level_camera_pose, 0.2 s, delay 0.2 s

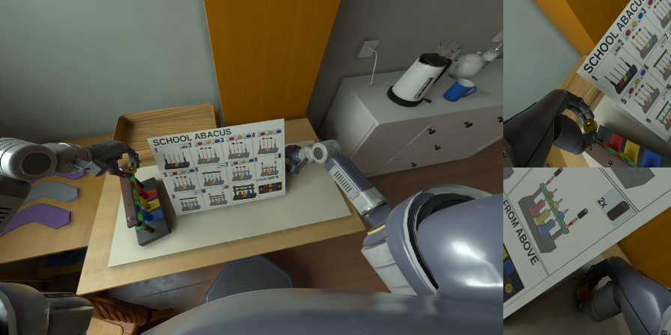R 148 662 427, 0 100 0, -65 0 76, 20, tips 15 29 124, 24 64 125, 6 64 125, -10 40 63, -21 39 58. L -365 471 294, 0 100 0, -21 0 -98, 19, tips 15 -29 124, 24 -63 125, 6 -63 125, -10 -43 56, -22 -42 51. Base. Head -11 57. Camera 689, 0 84 54, 100 0 0
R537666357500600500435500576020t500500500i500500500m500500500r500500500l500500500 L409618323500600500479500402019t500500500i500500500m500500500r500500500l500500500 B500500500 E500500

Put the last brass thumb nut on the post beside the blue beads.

R537664357500600500435500576005t501511498i499494499m500495499r500500496l501500497 L409618323500600500479500402005t501486496i499508498m500507498r501501500 E499500
